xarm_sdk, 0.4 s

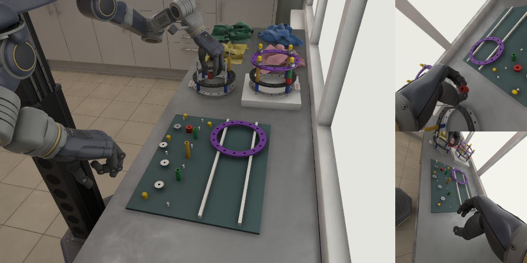R 368 -374 218, 0 0 -100, 57 82 0, 33, tips 14 23 125, 24 71 125, 6 71 126, -10 40 66, -21 39 59. L 464 219 150, 0 0 -100, -95 32 0, 13, tips 14 -31 125, 24 -59 127, 6 -59 125, -10 -42 56, -22 -41 51. Base. Camera 675 -721 641, -22 76 -62, 97 24 -4
right.set_servo_cartesian([367.7, -374.2, 217.7, -180.0, 0.3, 145.3])
right.set_gripper_position(289)
right.move_thumb(14.3, 23.0, 124.8)
right.move_index(24.1, 70.7, 125.3)
right.move_middle(6.4, 70.5, 125.8)
right.move_ring(-9.8, 40.1, 66.0)
right.move_little(-21.2, 38.8, 59.3)
left.set_servo_cartesian([463.9, 219.4, 150.0, 180.0, 0.1, -108.9])
left.set_gripper_position(118)
left.move_thumb(14.0, -30.9, 124.6)
left.move_index(24.2, -59.3, 126.5)
left.move_middle(5.9, -59.1, 125.1)
left.move_ring(-10.0, -41.6, 56.5)
left.move_little(-21.7, -41.5, 51.0)
base.move(0.0, 0.0, 0.0)

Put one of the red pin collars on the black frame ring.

right.set_servo_cartesian([367.7, -374.3, 217.5, -180.0, 0.3, 145.3])
right.set_gripper_position(287)
right.move_thumb(14.5, 22.5, 124.8)
right.move_middle(6.3, 71.1, 125.7)
right.move_ring(-9.9, 40.7, 65.3)
right.move_little(-20.9, 38.8, 59.3)
left.set_servo_cartesian([487.1, 281.5, 177.5, 180.1, -0.1, -91.4])
left.set_gripper_position(5)
left.move_thumb(16.0, -44.9, 120.7)
left.move_index(22.2, -49.4, 123.4)
left.move_middle(5.7, -54.8, 123.4)
left.move_ring(-10.1, -42.8, 55.8)
left.move_little(-21.2, -41.0, 51.2)
